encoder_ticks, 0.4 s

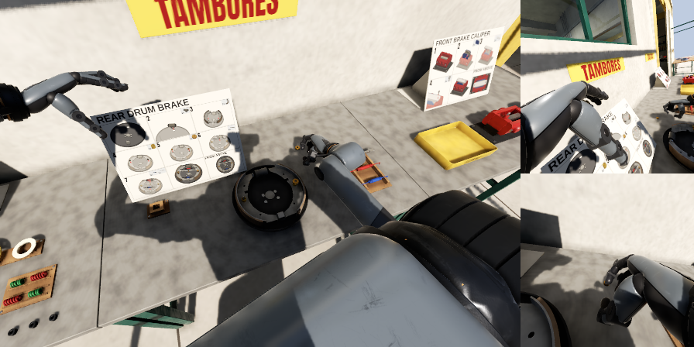R joints -21 28 7 109 19 -38 44, 490 -455 70, 38 24 -89, 79 -59 18, 14, tips 17 25 108, 26 68 109, 6 44 75, -13 40 67. L joints 53 48 -33 90 110 -53 -13, 639 36 369, -12 -62 -78, -60 67 -44, 96, tips 17 13 122, 29 -106 123, 6 -107 125, -18 -107 121. Torso joints 777. Camera 113 -39 683, 51 -31 -81, -52 -85 0
1812,2361,2129,3283,2264,1616,2553,14,17,25,108,26,68,109,6,44,75,-13,40,67,2650,2599,1670,3076,3304,1449,1903,96,17,13,122,29,-106,123,6,-107,125,-18,-107,121,777

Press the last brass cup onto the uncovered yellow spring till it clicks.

1907,2216,2183,3161,2056,1657,2627,15,17,25,108,26,68,109,6,44,75,-13,40,67,2650,2599,1670,3076,3305,1449,1903,96,17,13,122,29,-106,124,6,-107,125,-18,-107,121,777
